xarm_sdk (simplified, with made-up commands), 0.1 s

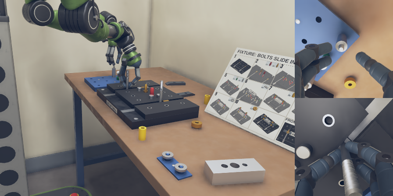R 397 38 69, -10 2 -99, -73 68 9, 0, tips 0 -9 145, 12 11 147, -12 1 143. L 449 341 110, 0 0 -100, 83 56 0, 36, tips 0 27 146, 12 -26 147, -12 -26 147. Base. Camera -77 -1020 413, 45 83 -33, 88 -46 5
right.set_servo_cartesian([397.5, 37.8, 69.1, 175.0, -3.2, -132.9])
right.set_gripper_position(0)
right.move_thumb(0.0, -9.0, 144.7)
right.move_index(11.5, 10.5, 147.2)
right.move_middle(-11.5, 0.7, 143.4)
left.set_servo_cartesian([449.1, 340.8, 109.8, -179.9, 0.1, 124.4])
left.set_gripper_position(240)
left.move_thumb(0.0, 26.9, 145.7)
left.move_index(11.5, -25.9, 146.6)
left.move_middle(-11.5, -25.8, 146.8)
base.move(0.0, 0.0, 0.0)

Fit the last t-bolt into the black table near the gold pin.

right.set_servo_cartesian([433.0, 37.7, 69.5, 175.2, -3.1, -132.9])
right.move_thumb(0.0, 0.5, 140.4)
right.move_index(11.5, -7.2, 138.5)
right.move_middle(-11.5, -1.2, 142.6)
left.set_servo_cartesian([449.1, 340.7, 109.9, -179.9, 0.1, 124.4])
left.set_gripper_position(242)
left.move_thumb(0.0, 27.1, 146.0)
left.move_index(11.5, -25.4, 146.5)
left.move_middle(-11.5, -25.9, 146.7)
base.move(0.0, -0.1, 0.0)
